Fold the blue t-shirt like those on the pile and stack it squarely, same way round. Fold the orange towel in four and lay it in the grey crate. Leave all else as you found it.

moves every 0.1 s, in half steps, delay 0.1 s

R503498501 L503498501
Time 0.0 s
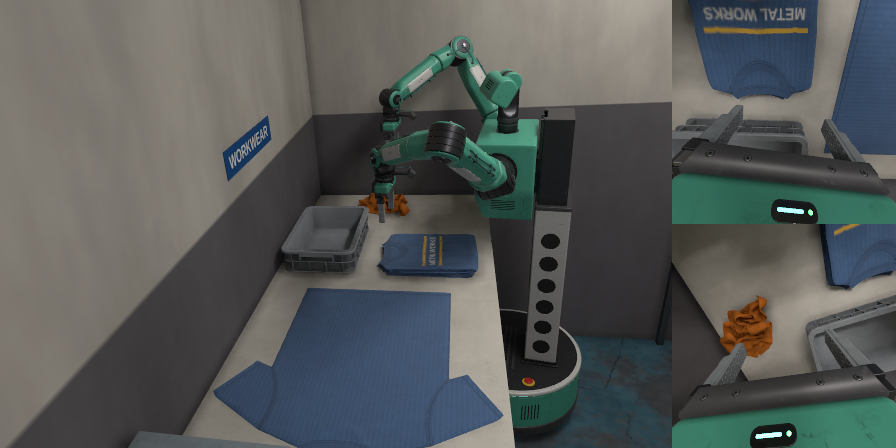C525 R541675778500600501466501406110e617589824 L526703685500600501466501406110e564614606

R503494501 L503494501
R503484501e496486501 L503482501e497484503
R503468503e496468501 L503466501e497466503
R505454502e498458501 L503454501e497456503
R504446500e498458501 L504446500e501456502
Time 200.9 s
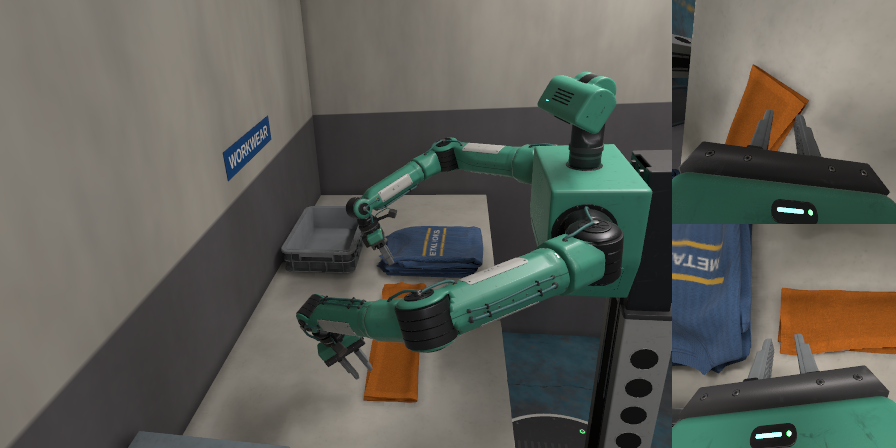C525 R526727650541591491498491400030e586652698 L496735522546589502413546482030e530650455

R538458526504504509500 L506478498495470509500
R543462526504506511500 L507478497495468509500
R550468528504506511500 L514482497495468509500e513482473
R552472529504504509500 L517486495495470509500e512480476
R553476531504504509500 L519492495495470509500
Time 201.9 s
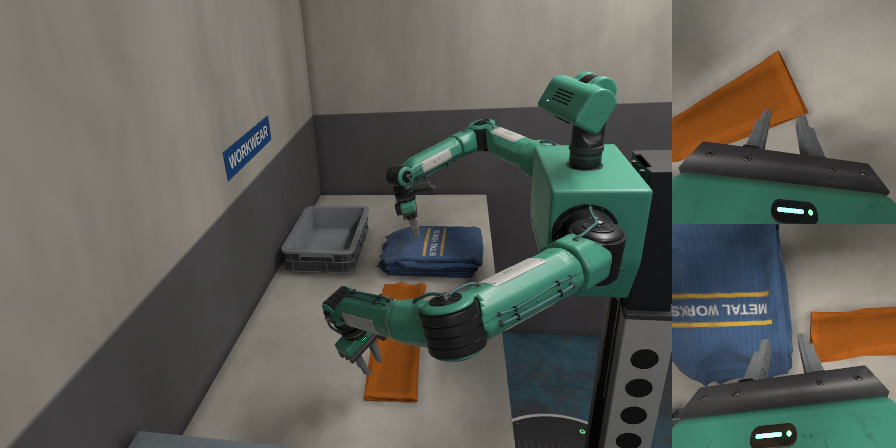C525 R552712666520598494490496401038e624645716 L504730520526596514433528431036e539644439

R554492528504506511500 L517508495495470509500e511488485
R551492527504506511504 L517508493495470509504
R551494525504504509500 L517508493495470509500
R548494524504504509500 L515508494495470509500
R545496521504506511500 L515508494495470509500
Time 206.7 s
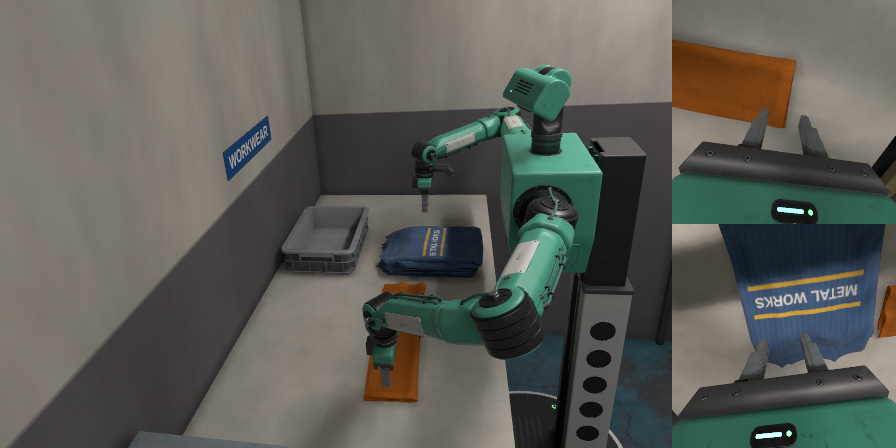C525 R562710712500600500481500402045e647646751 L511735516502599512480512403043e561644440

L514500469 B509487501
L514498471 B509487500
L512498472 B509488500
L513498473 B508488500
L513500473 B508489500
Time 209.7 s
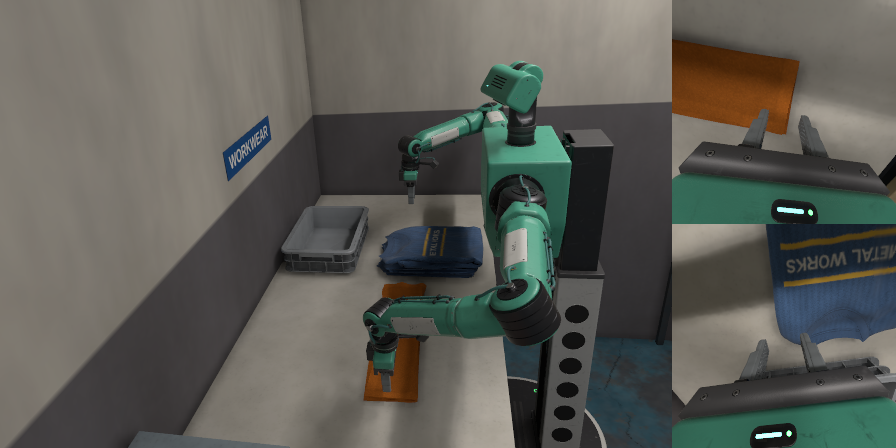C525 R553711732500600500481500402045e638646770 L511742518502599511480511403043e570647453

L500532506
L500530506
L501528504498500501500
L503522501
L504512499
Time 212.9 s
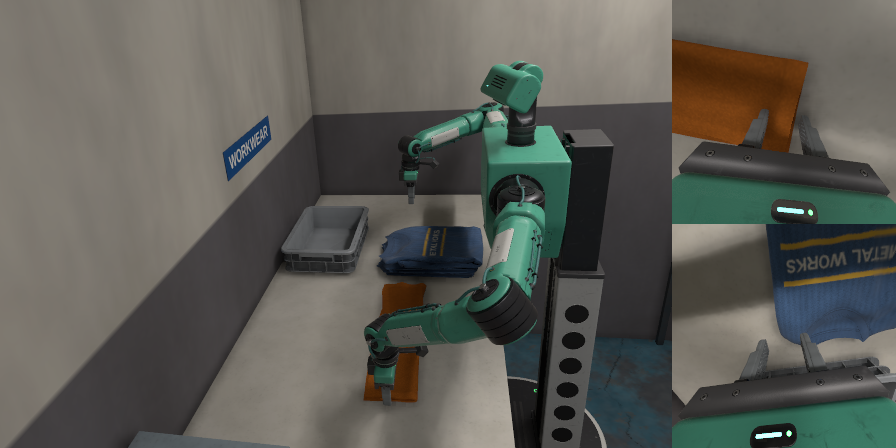C525 R553711732500600500481500402045e638646770 L511754519502599510481511402043e562648456

hold
L502502499
hold
L502504499
L501504502500500500494
L501502504
L503502503498500501492
L503504503
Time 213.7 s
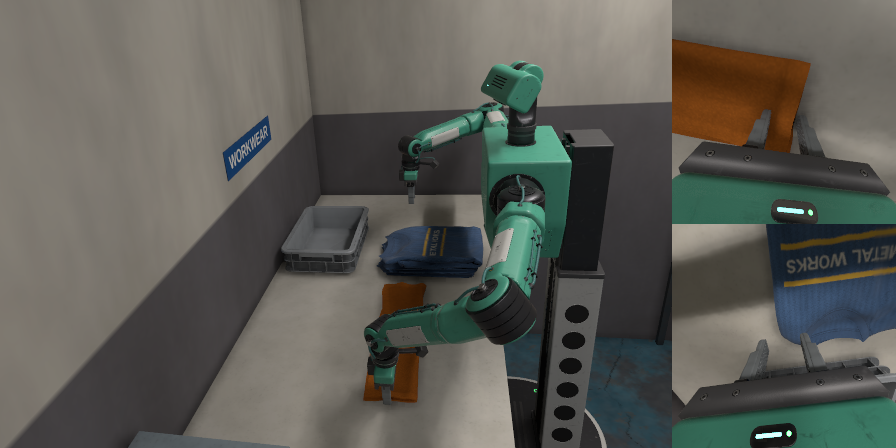C525 R553711732500600500481500402045e638646770 L511754520502599511481511402029e561648456

L503504503500500500496
L504504505
L503504503499500498494
L504504505
L503504503498500501495
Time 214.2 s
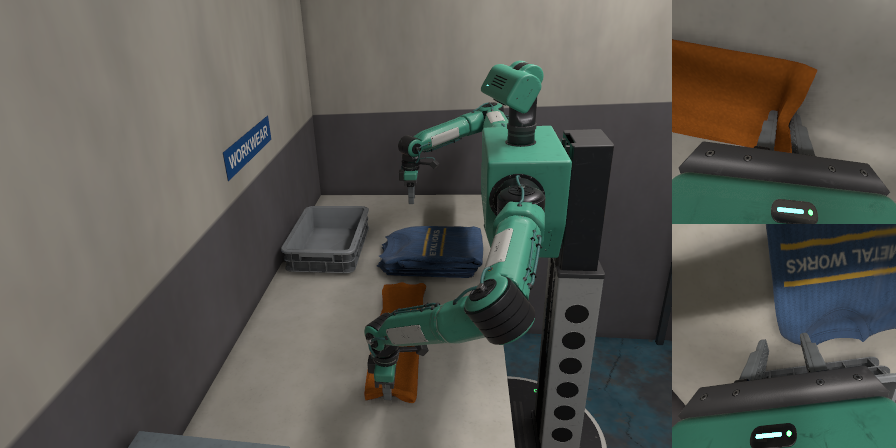C525 R553711732500600500481500402045e638646770 L511754521502599511481511402019e560648456

L504504505
L504504505500500500494
L504504505
L504504505500500500493
L505504507500500500493
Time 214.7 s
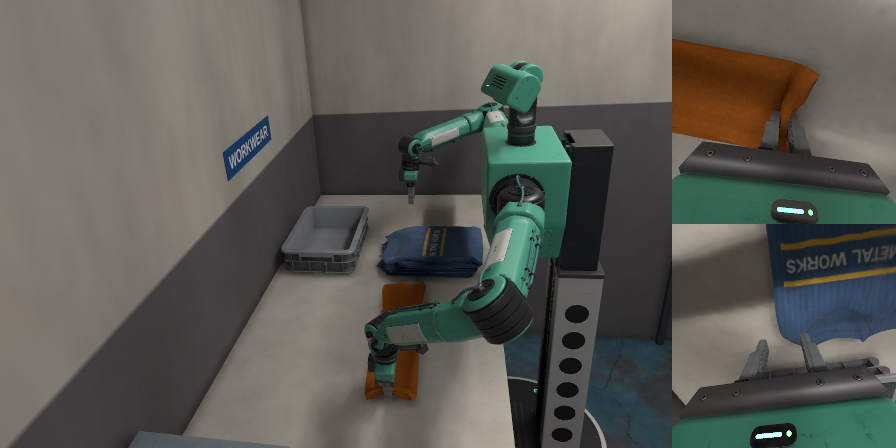C525 R553711732500600500481500402045e638646770 L511754522502599511481511402012e560648456

L505504507499500498494
L504502505499502498494
L504504505500500500495
L503504503
hold
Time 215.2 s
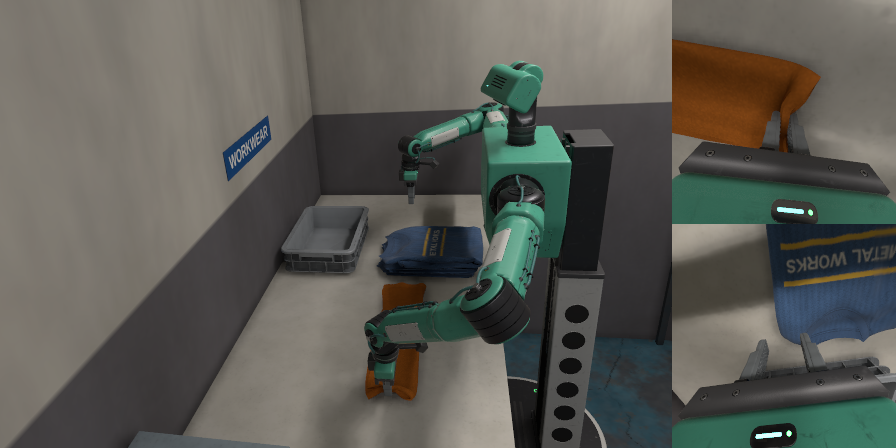C525 R553711732500600500481500402045e638646770 L511754524502599511481511402011e559648457

hold
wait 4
L504484509
L507470517498500501500
L509464522e503502501
L508460525498502501500e500500500
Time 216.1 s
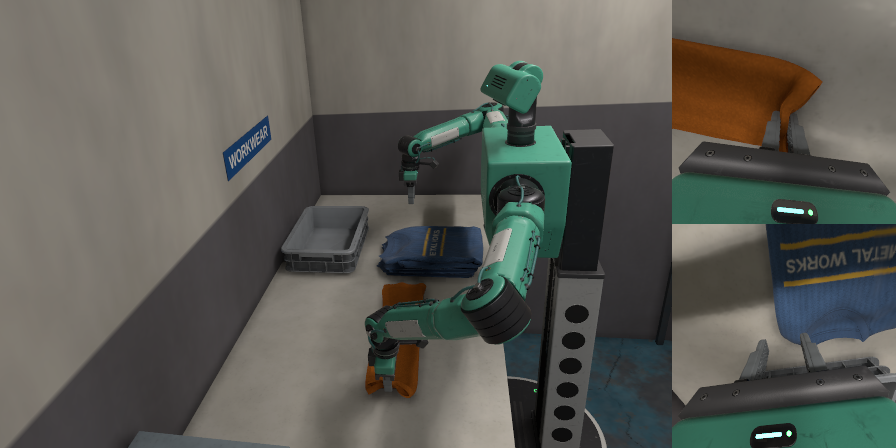C525 R553711732500600500481500402045e638646770 L512750526502600510481510402011e560648456

L508458525e495498504
L506456526498500501500e491496506
L506458528e491494504
L505456530498500501500e486496508
L508456531496500500500
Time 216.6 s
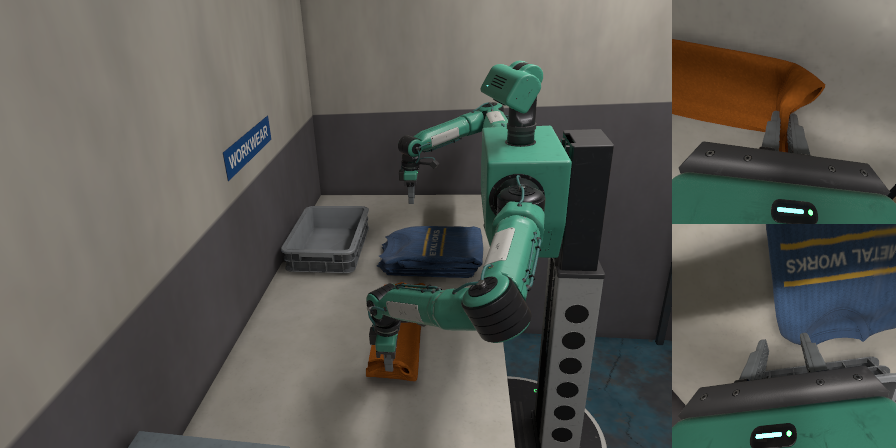C525 R553711732500600500481500402045e638646770 L513738534501600508480508402011e559647457

L509456533
L508456536498500501500
L508454536496500501500
L510454537
L509454539496500500500
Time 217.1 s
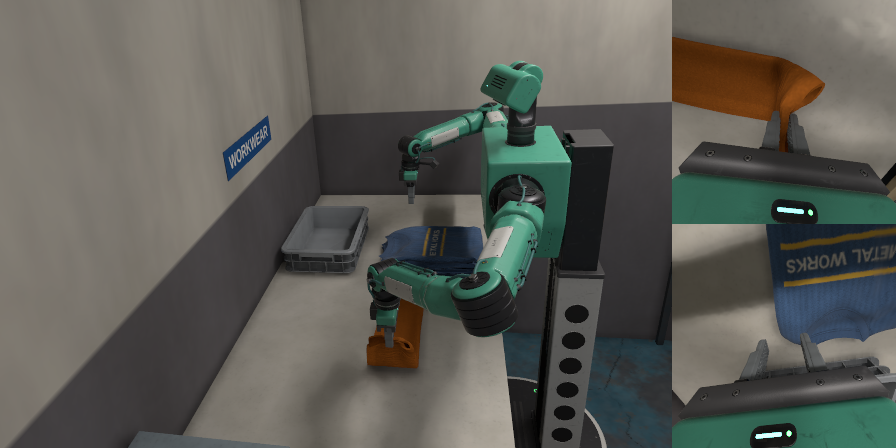C525 R553711732500600500481500402045e638646770 L515727543501600505480505402011e553645460

L510456543
L509456546496500501500
L511458545496500501500
L511458545496500501500e451476534
L510460548496500501500e447472540
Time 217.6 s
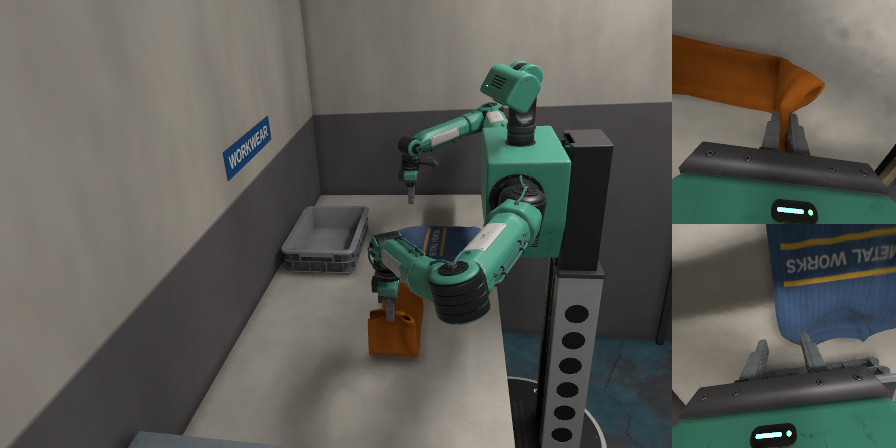C525 R553711732500600500481500402045e638646770 L518715555500600501480501402011e541641467

L511462551496500500500
L512462553496500500500
L511460556494500502500
L514462557494500502500
L514466557494500500500
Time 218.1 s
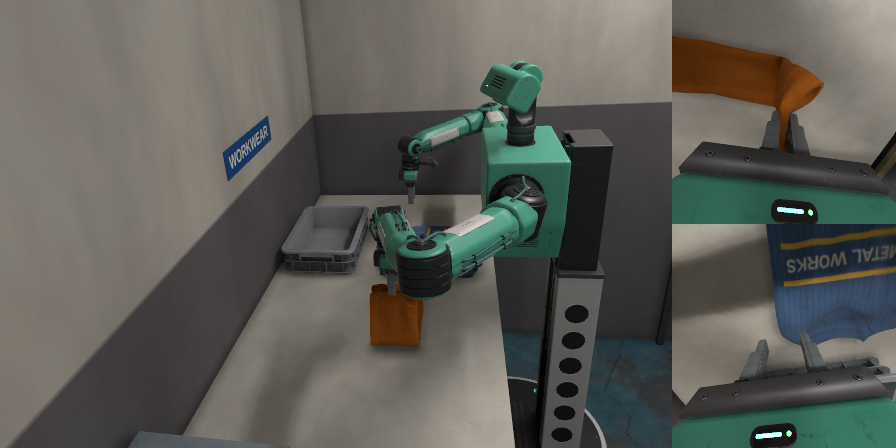C525 R553711732500600500481500402045e638646770 L521704570499600496480496402011e525634482

L512474558494500500500e445472573
L513482560496500501500e450474575
L513490561496500501500e452480581
L513498561494500500500
L514506563494500500500
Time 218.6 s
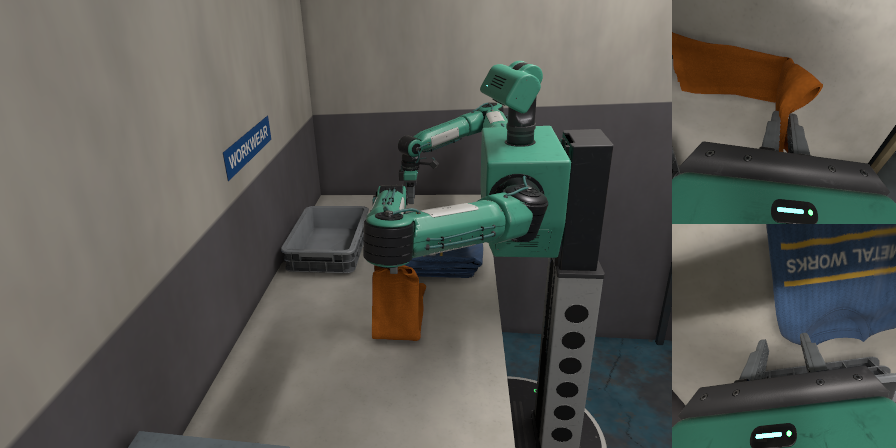C525 R553711732500600500481500402045e638646770 L524699587498599490480490402011e511627503

L514510563494500502500
L514510563494500502500
L515512561494500502500
L514516559496500501500
L511518556496500501500e483504582
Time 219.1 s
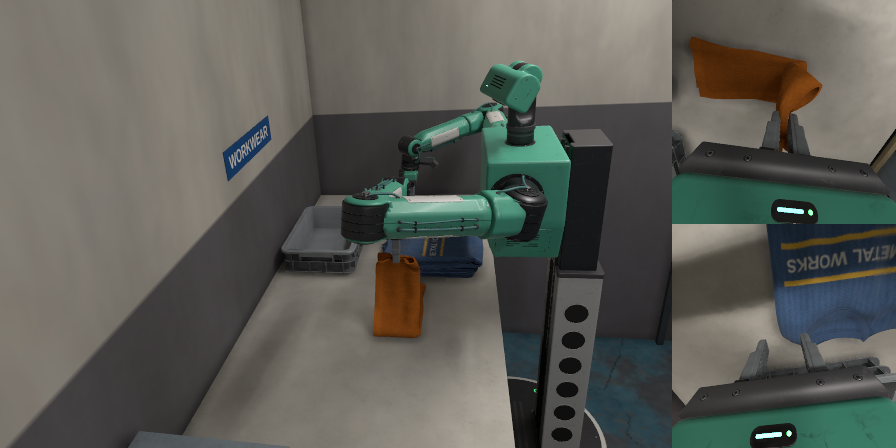C525 R553711732500600500481500402045e638646770 L528703604497599484481483403011e502628528

L510522554494500500500
L511528551494500500500
L513534549494500502500
L510536548494500502500
L511538545496500501500
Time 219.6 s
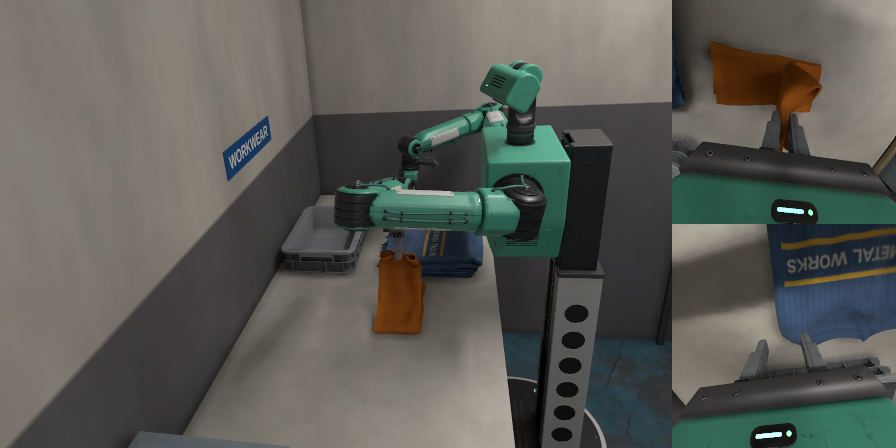C525 R553711732500600500481500402045e638645770 L531711619496597478481477404011e499632550

L510540541496500501500
L508540538494500502500
L508540536494500502500
L509542533496500501500
L507542529496500501500e509524550
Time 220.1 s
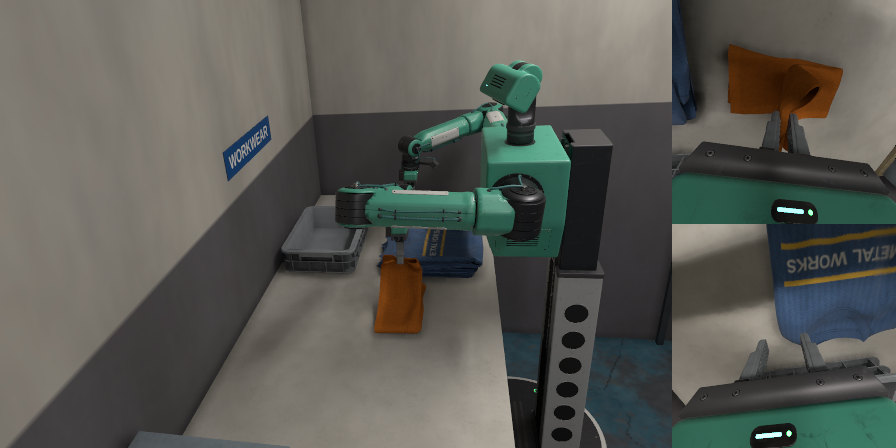C525 R553711732500600500481500402045e638645770 L533722631495596473481472406011e500640566

Re496502501 L506544528496500501500
L506542526496500501500
L507542523496500501500
L507546519494500500500
L505540517494500502500
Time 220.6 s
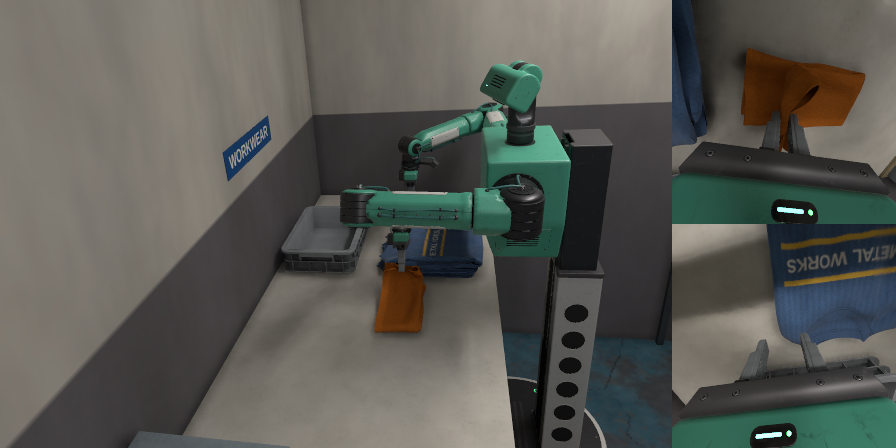C525 R553711732500600500481500402045e638646770 L534736639494594467482467408011e503647578

L503540514494500502500
L504540511496502501500
L504536509496502501500
L501522504
hold
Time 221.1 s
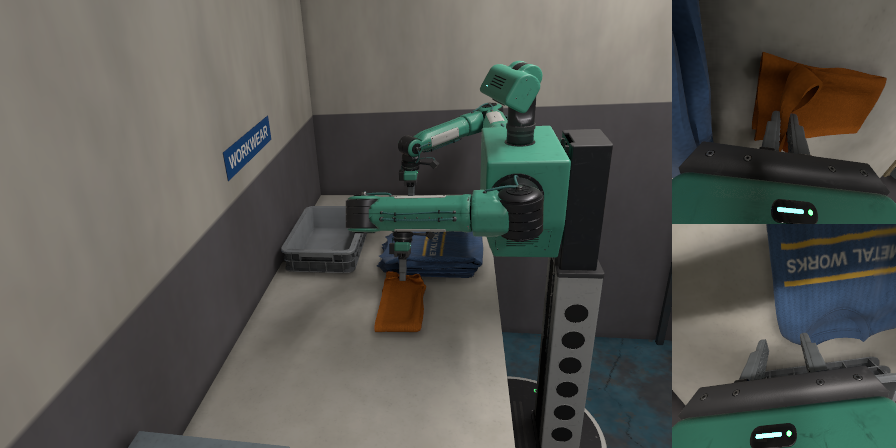C525 R553711732500600500481500402045e638646770 L535746642492593463482462409011e506655585

hold
hold
hold
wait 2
L503498497
hold
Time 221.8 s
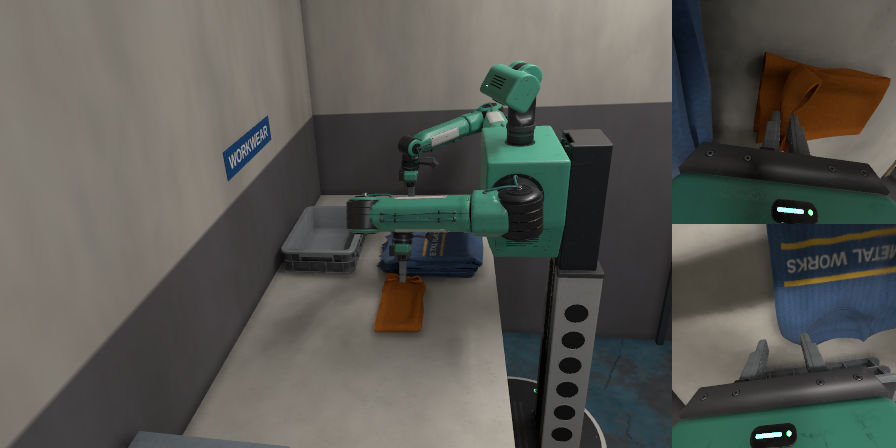C525 R553711732500600500481500402045e638646770 L535746642492593463482463409011e506654585

L501498497
hold
L501498497500500500510
L501498497500500500508
hold
hold
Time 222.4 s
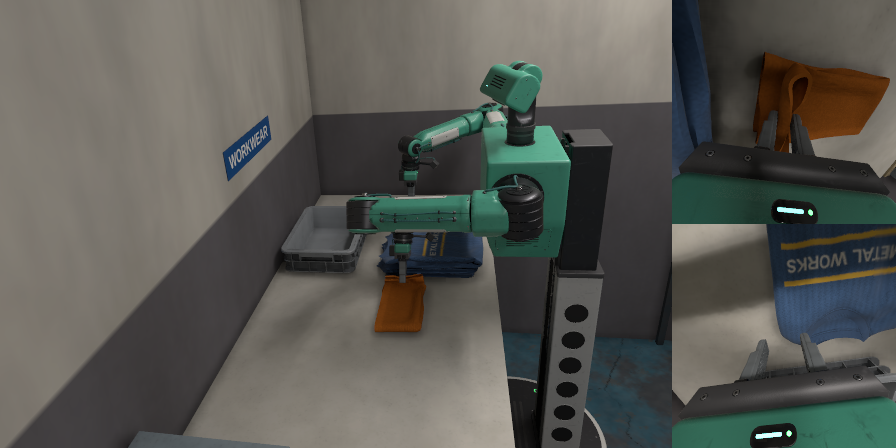C525 R553711732500600500481500402045e638646770 L535746642492593463481463409019e506654584

hold
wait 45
L502498499500500500512
L503498501
L502496506
L504494511
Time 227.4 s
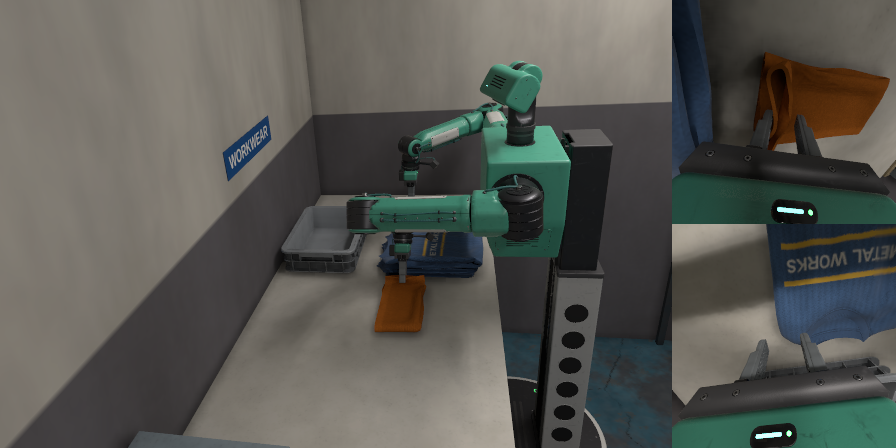C525 R553711732500600500481500402045e638646770 L535746643492593463481462409031e506655585

L505492517
L506488521
L507482523500500500503
L506472521
L505464517
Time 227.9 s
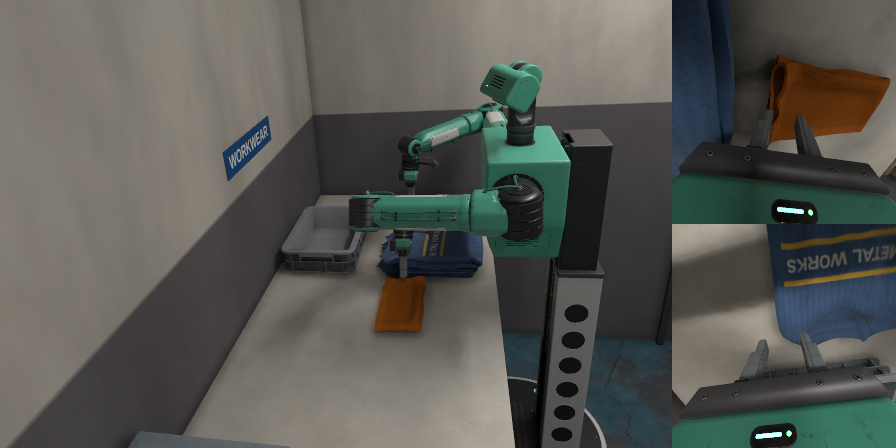C525 R553711732500600500481500402045e638646770 L536742649492593463482462409034e508654590

L504454511504500500500
L505446507508500499500
L503444501510500498500e490468480
L500446496512500497500e488466475
L500448483512500497500
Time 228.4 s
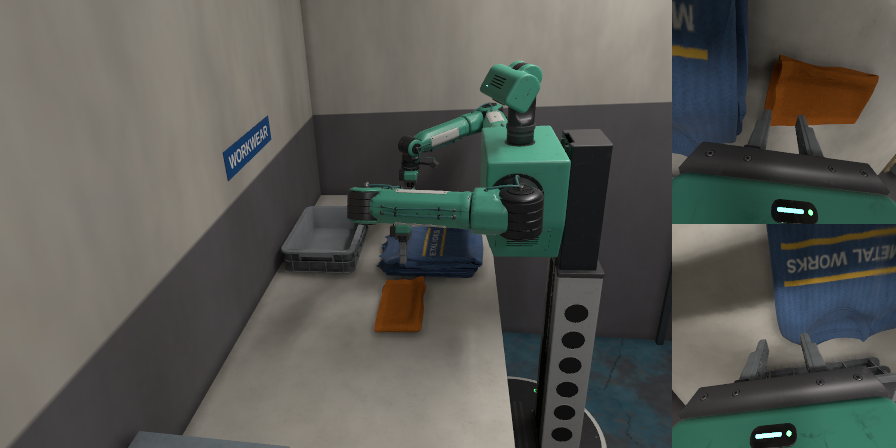C525 R553711732500600500481500402045e638646770 L537729651493595469481468407034e506645586

L497446469510500498500
L491448454510500498500
L488452442512500497500
L488460436512498497500
R502498493 L489470433510498498500
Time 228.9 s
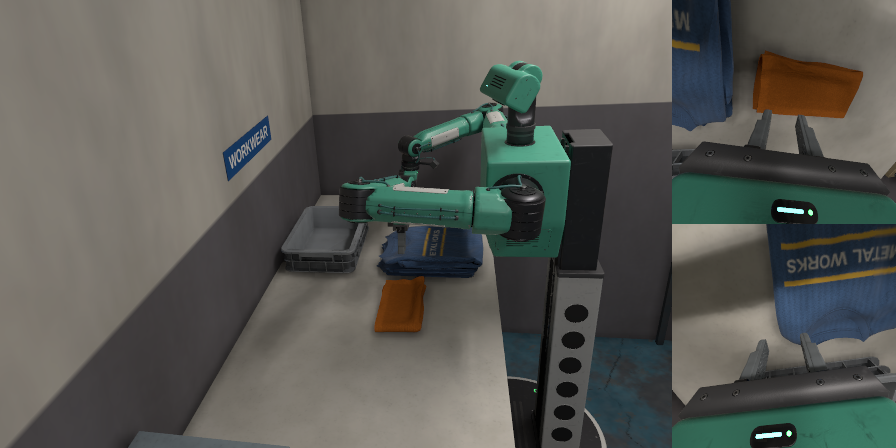C525 R553711732500600500481500402045e638646770 L534716640495598480481479404034e500638566

R498496479 L487480434509500496500e492484413
R494492462 L486486432507500497500
R490490448 L488488430506500498500
R491490443 L486486426506500500500
R492492441 L485488422506500500500
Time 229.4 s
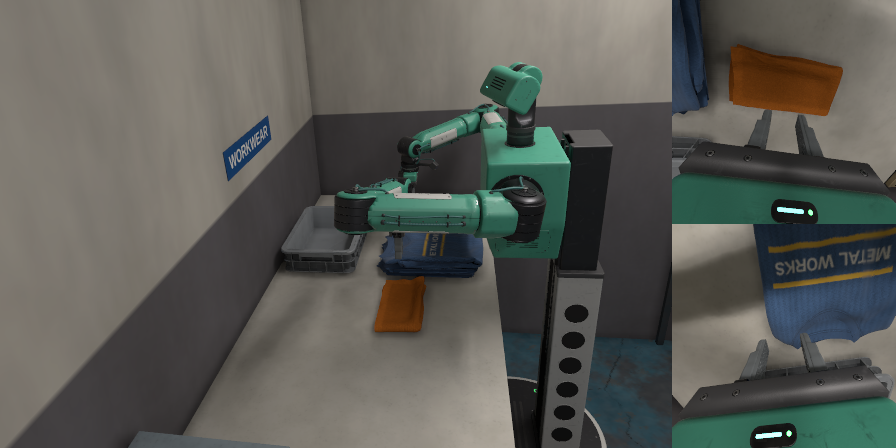C525 R551709723500600500481500402045e630646771 L530711622498599488481487403034e500635541

R491494439500500500503e442494501 L486490420506500498500
R490494437e438494501 L486492420506500498500
R490494435e433496498 L485494418506500500500
R489496433e429500495 L484496416506500500500
R488496432e424498493 L484494416506500498500
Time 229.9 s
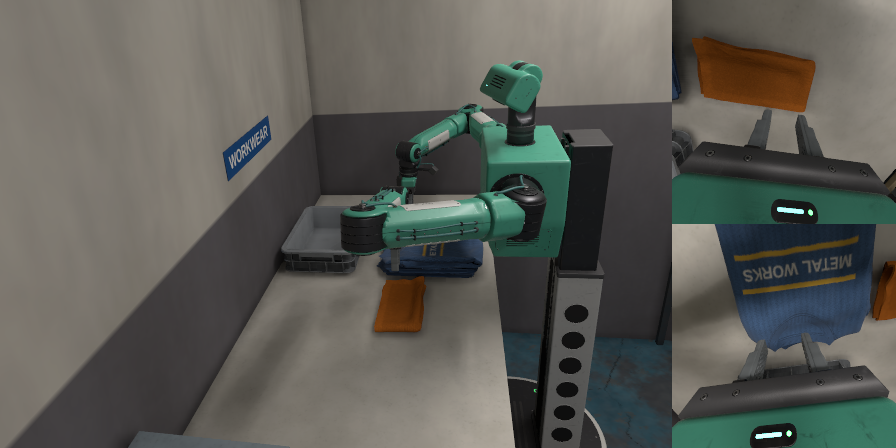C525 R548708707500600501481500402048e614645771 L525709601498600494480494402034e506634512

R488496432 L484496416507500497500
R488496430 L485496418508500499500
R489496427 L488498419
R489498429 L490498420
R488500430 L490498420500500500500e565502425
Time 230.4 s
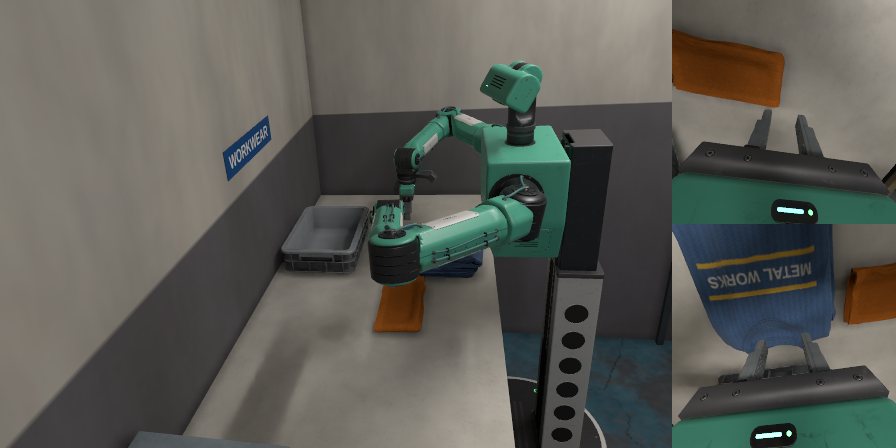C525 R544708687500600501481501402048e591646766 L521708578500600500480500402034e522637484

R488500430500502500500 L491500422
R488500430e412496457 L494500423
R488502430502500499500 L496500424
R488502432 L499500425
R488504432502500499500 L499500425
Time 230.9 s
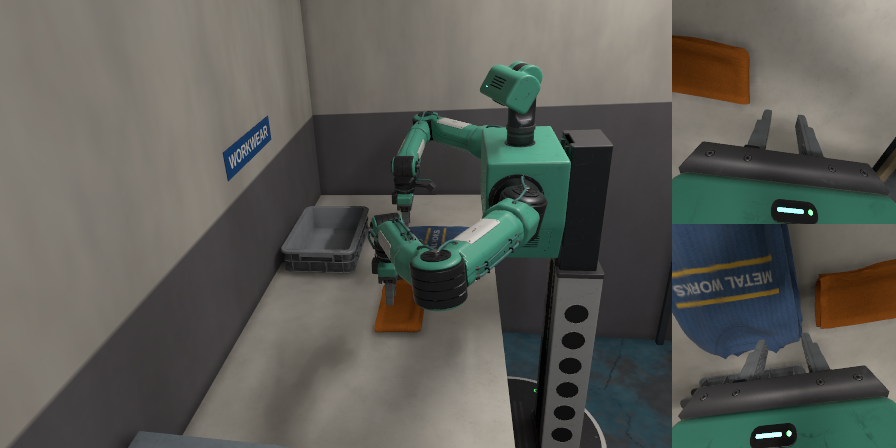C525 R541708668500600502480502402048e567646754 L518708557500600500480500402034e543640466

R489508433502500499500 L499500427
R487508434502500499500 L500500429
R488508436503500501500 L502500433
R491510439 L504502434
R493512443502500499500 L504502434
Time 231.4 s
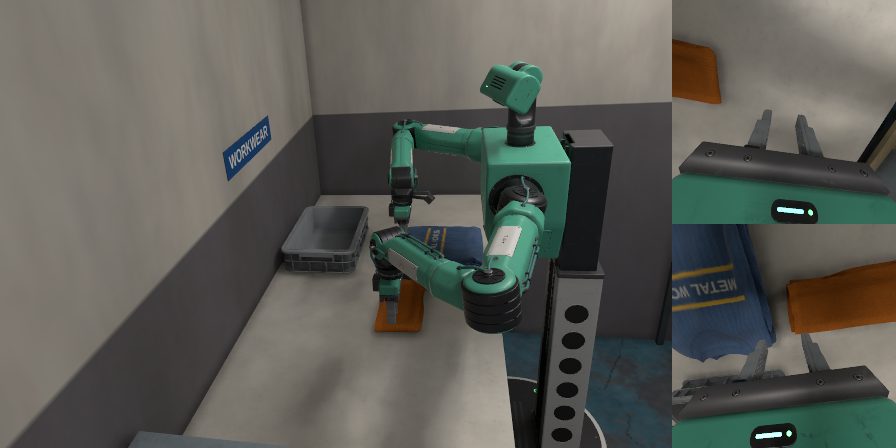C525 R537711649500600504480504402048e549649738 L517709537500600500480500402034e564644455

R491512443 L504502438
R490510446502500499500e458504441 L505502442
R491510450e464504445 L506504444
R492510452e469506448 L507504446
R494510457501500502500 L505502453
